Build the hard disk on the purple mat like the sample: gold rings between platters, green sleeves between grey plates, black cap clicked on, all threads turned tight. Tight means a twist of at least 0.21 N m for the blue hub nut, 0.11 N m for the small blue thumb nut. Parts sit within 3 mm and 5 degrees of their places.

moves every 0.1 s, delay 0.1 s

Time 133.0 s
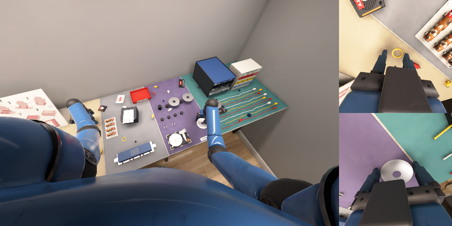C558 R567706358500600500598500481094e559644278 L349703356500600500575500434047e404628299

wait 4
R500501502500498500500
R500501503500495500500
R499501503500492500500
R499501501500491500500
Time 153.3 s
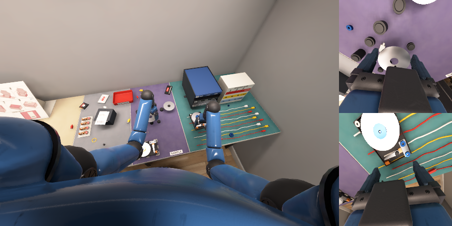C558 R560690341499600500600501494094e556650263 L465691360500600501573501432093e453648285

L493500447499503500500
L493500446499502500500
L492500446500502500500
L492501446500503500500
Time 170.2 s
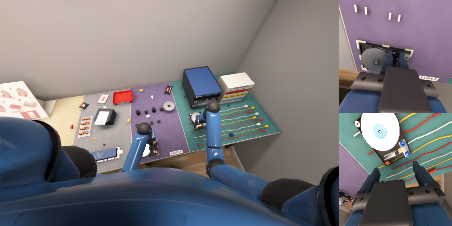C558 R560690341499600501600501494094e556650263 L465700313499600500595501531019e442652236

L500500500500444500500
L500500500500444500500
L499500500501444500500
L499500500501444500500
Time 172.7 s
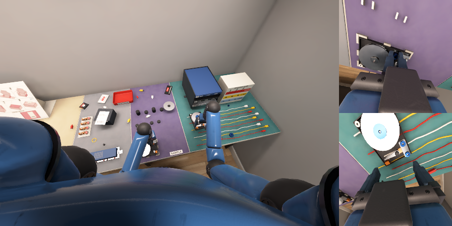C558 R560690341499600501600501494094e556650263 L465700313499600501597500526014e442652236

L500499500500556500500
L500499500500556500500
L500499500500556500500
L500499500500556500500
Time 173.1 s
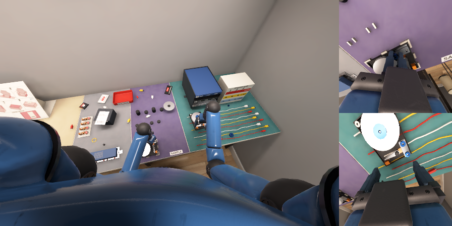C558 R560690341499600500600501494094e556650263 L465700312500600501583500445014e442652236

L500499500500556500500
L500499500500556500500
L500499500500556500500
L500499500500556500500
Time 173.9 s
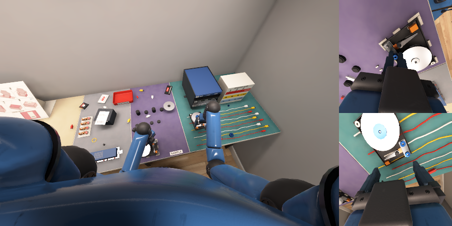C558 R560690341499600501600501494094e556650263 L465700312501600500435500424014e443652236

L500499500500556500500
L500499500500556500500
L500499500500543500500
L500499500500520500500
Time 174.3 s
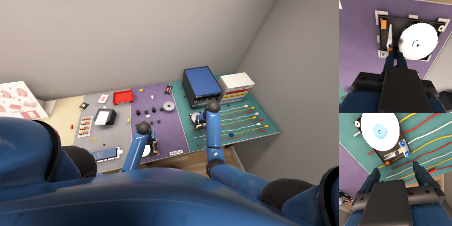C558 R560690341499600501600501494094e556650263 L465700312500600499400500496014e443652237

L500499500500505500500
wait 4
L500498500
hold
hold
L500498500500500500510
L500498500501500500505
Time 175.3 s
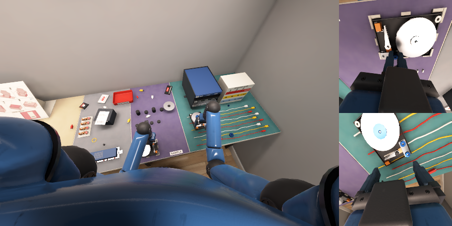C558 R560690341499600501600501494094e556650263 L465700312500600499400500506014e443652237

hold
hold
hold
L500500500
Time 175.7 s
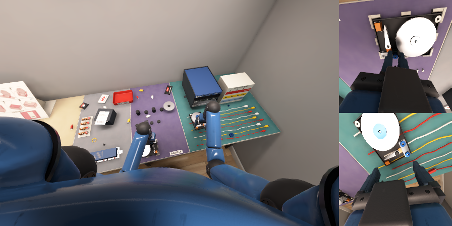C558 R560690341499600501600501494094e556650263 L465700313500600500400500506019e443652237

L500500500499496500500
L500500500499477500500
L500500500500455500500
L500500499500445500500
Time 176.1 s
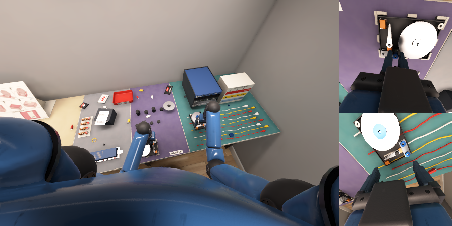C558 R560690341499600501600501494094e556650263 L465700313500600499404500472019e443652237

L500500499500444500500
L500500500500444500500
L500500500500443500500
L500499500500443500500
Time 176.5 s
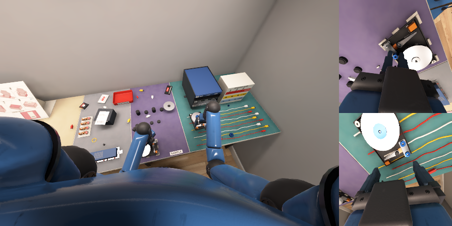C558 R560690341499600501600501494094e556650263 L465700313501600500458500409019e443652236

L500499500500443500500
L500500500500443500500
L500500500500443500500
L500500500499443500500
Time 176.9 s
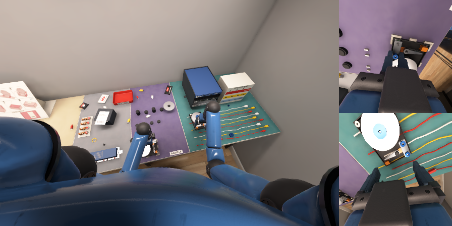C558 R560690341499600501600501494094e556650263 L465700313501600501532501405019e442652236

L500500500499444500500
L500500500500444500500
L500499500500443500500
L500499500500443500500
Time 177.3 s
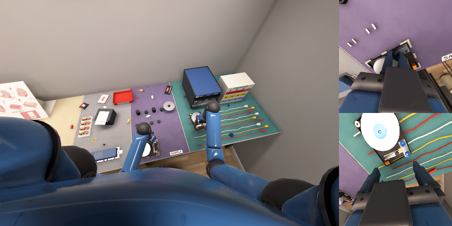C558 R560690341499600501600501494094e556650263 L465700313500600500596500472019e442652236

L500500500500444500500
L500500500500443500500
L500500500500443500500
L500500500500443500500
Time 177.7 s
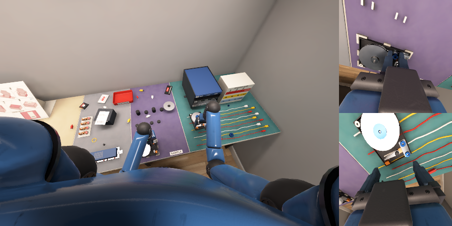C558 R560690341499600501600501494094e556650263 L465700313500600500584500554019e442652237

L500500500500444500500
L500499500500444500500
L500499499500447500489
L500500500500467500500
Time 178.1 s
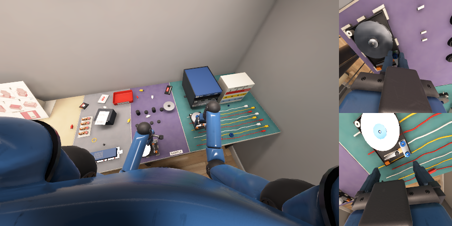C558 R560690341499600501600501494094e556650263 L465700313499600500526500597019e443652237

L500500500500488500500
hold
hold
hold
L500500500500504500500
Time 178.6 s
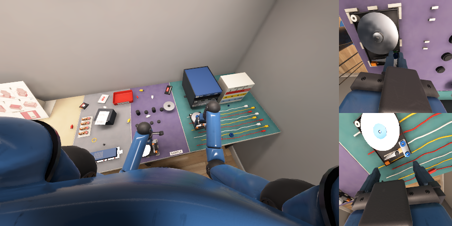C558 R560690341499600501600501494094e556650263 L465700313499600499506501600014e443652237

L500500500500524500500
L500500500500545500500
L500500500500555500500
L500500500500556500500
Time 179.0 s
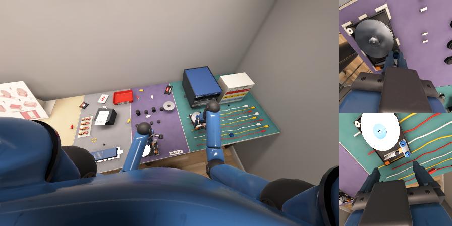C558 R560690341499600501600501494094e556650263 L465700313499600500540501592014e443652237

L500500500500557500500
L500499500500557500500
L500499500500556500500
L500499501500556499500
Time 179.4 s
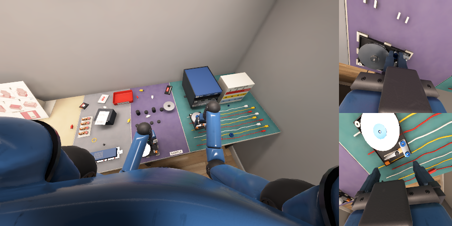C558 R560690341499600501600501494094e556650263 L465700313499600500595501530014e442652236

L500499500500557499500
L500499500500557500500
L500499500500557500500
L500499500500557500500
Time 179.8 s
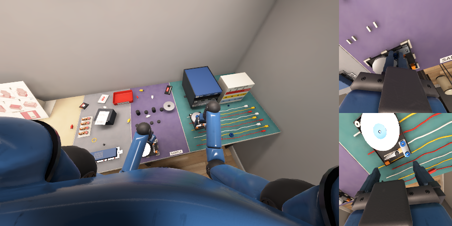C558 R560690341499600501600501494094e556650263 L465700313500600500585500448014e442652236

L500499500500557500500
L500499500500556500500
L500499500500556500500
L500499500500557500500
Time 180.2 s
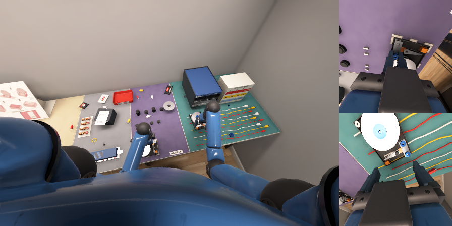C558 R560690341499600501600501494094e556650263 L465700312500600500516500401014e443652236

L500499500500557500500
L500499500500557500500
L500499500500557500500
L500499500500556500500
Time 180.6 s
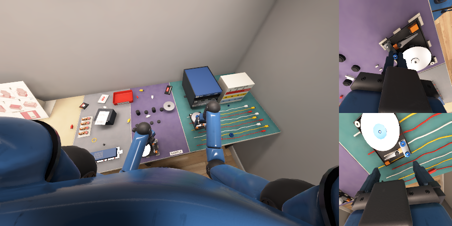C558 R560690341499600501600501494094e556650263 L465700312500600500436500423014e443652237

L500499500500556500500
L500499500500553500510
L500499500500533500505
L500499500500512500500
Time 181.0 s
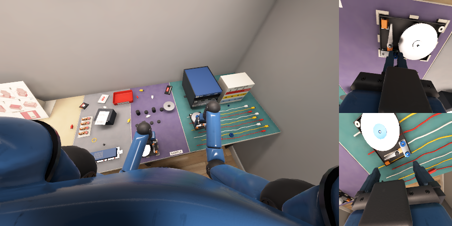C558 R560690341499600501600501494094e556650263 L465700312500600500400500496014e443652237

hold
L500500500500496500500
L500500500500476500500
L500500500500455500500
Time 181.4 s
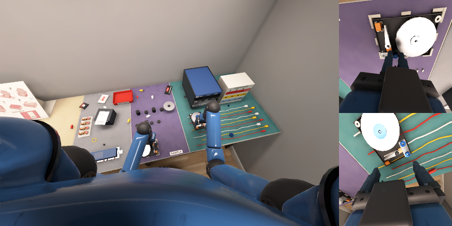C558 R560690341499600501600501494094e556650263 L465700313500600500400500499019e443652237

L500500500500445500500
L500500500500443500500
L500499499500443500500
L500499499500444500500
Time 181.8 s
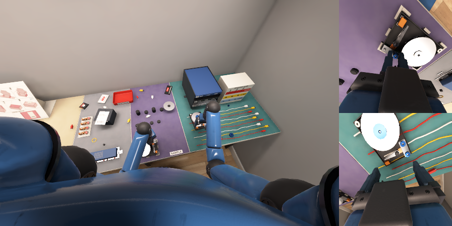C558 R560690341499600501600501494094e556650263 L465700313500600500432500427019e443652237

L500500500500444500500
L500500500500443500500
L500500500500443500500
L500500500500443500500
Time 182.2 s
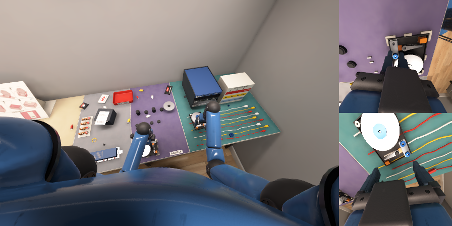C558 R560690341499600501600501494094e556650263 L465700313500600500500500400019e443652236

L500500500500443500500
L500500500500444500500
L500499500500444500500
L500499500500443500500
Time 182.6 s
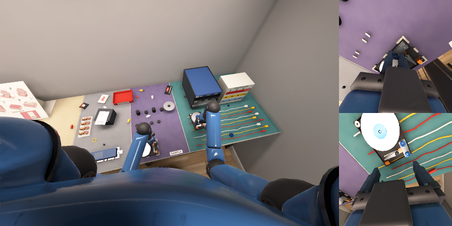C558 R560690341499600501600501494094e556650263 L465700313500600500582500443019e442652236

L500500500500443500500
L500500500500444500500
L500500500500444500500
L500500500500443500500
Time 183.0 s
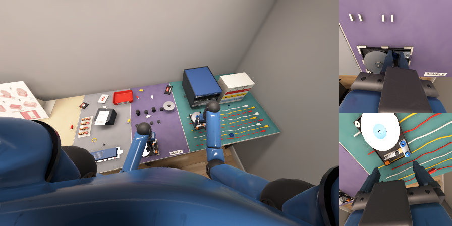C558 R560690341499600501600501494094e556650263 L465700313500600500597500524019e443652237

L500500500500443500500
L500499500500443500500
L500499500500443500500
L500500500500447500489
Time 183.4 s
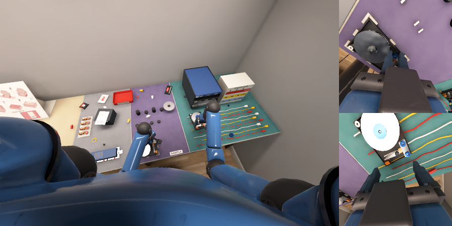C558 R560690341499600501600501494094e556650263 L465700313499600500554500584019e443652237

L500500499500467500500
hold
hold
hold
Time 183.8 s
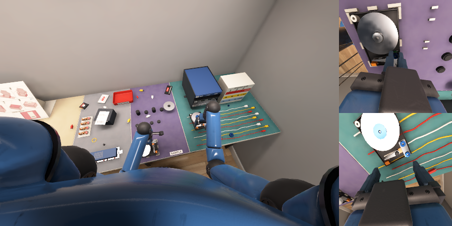C558 R560690341499600501600501494094e556650263 L465700312500600499506501600014e443652237

hold
L500500500500524500500
L500500500500548500500
L500500500500557500500
L500500500500558500500
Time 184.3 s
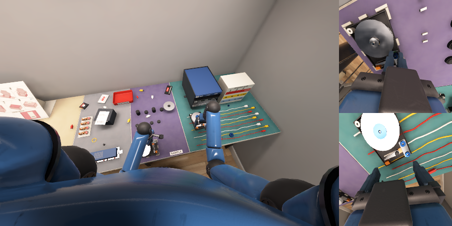C558 R560690341499600501600501494094e556650263 L465700313499600500550501587014e442652237

L500500501500558500500
L500499501500558500500
L500499500500558500500
L500499500500558499500
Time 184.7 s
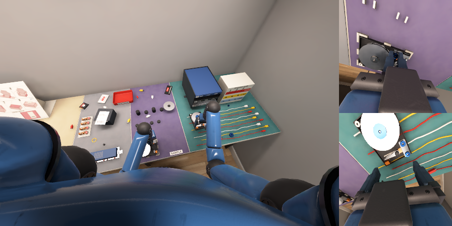C558 R560690341499600501600501494094e556650263 L465700313499600500596501527014e442652237

L500499500500558499500
L500499500500558500500
L500499500500558500500
L500499500500558500500
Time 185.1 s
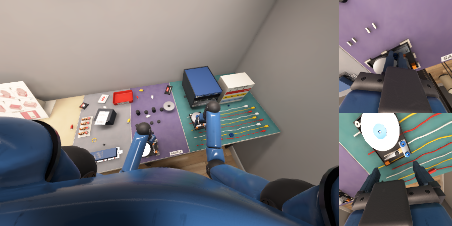C558 R560690341499600501600501494094e556650263 L465700312500600500583500444014e442652236

L500499500500557500500
L500499500500558500500
L500499500500558500500
L500499500500558500500
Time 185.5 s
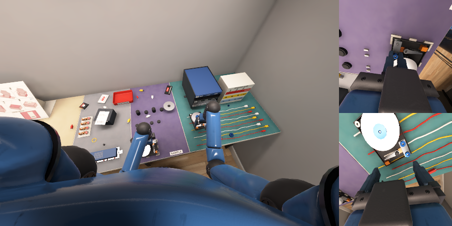C558 R560690341499600501600501494094e556650263 L465700312500600500499500400014e443652236

L500499500500558500500
L500499500500558499500
L500499500500558499500
L500499500500554500500
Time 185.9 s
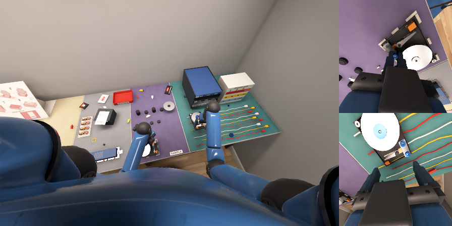C558 R560690341499600501600501494094e556650263 L465700312501600499423500436014e443652237

L500499500501534500500
L501500500501513500500
hold
L500500500
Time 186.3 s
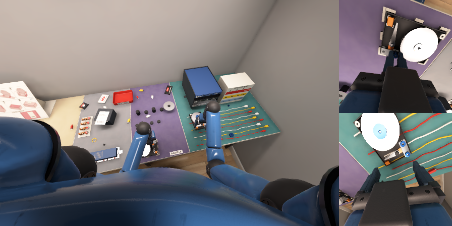C558 R560690341500600501600501494094e556650263 L465700313500600500404500473014e443652237

L500500500499502500500
L500500500499514500500
L500500500500525500500
L500500500500519500500
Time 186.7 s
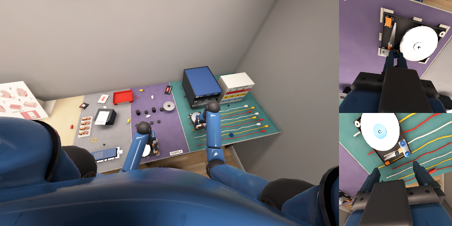C558 R560690341499600501600501494094e556650263 L465700313500600499402500481014e443652237

L500500499500507500500
hold
hold
L500500500500500500500
